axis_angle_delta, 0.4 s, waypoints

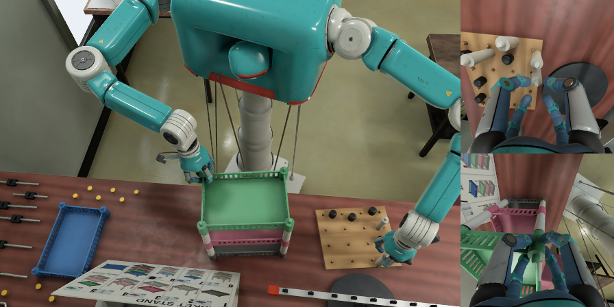R 400 4 274, 2 19 -98, -95 32 4, 17, tips 0 -14 122, 15 0 122, 0 16 123, -16 0 123. L 347 567 118, 1 0 -100, 22 97 0, 31, tips 0 22 123, 22 0 123, 0 -22 123, -22 0 123. Base. Camera 788 326 1168, -46 -27 -85, -42 91 -6

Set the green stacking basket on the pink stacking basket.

right position: 0.0 0.0 -0.6; rotation: -0.98 0.18 -0.02 2.0; gripper: 0.2; thumb: -0.1 3.2 -2.6; index: -4.1 0.2 -3.8; middle: -0.1 -4.4 -4.7; ring: 4.5 0.1 -5.1
left position: 0.0 0.0 0.0; gripper: 3.1; thumb: 0.0 0.0 0.0; index: 0.0 0.0 0.0; middle: 0.0 0.0 0.0; ring: 0.1 0.0 0.0
